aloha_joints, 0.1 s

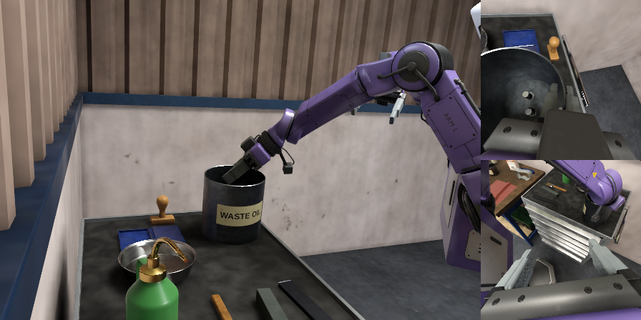R joints 142 67 85 124 122 77 -43, 340 -87 316, 16 73 -66, 99 -11 12, 94. L joints 150 -9 17 92 -50 -38 97, 655 142 132, 67 24 -70, 38 -93 4, 14. Torso joints 745. Camera 232 1030 405, 39 -89 -22, -91 -42 6
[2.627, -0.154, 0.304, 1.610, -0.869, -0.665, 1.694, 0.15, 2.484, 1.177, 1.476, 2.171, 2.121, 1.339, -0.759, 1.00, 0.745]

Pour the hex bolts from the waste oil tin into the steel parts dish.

[2.658, -0.123, 0.330, 1.592, -0.823, -0.725, 1.644, 0.00, 2.485, 1.179, 1.476, 2.173, 2.121, 1.339, -0.758, 1.00, 0.746]
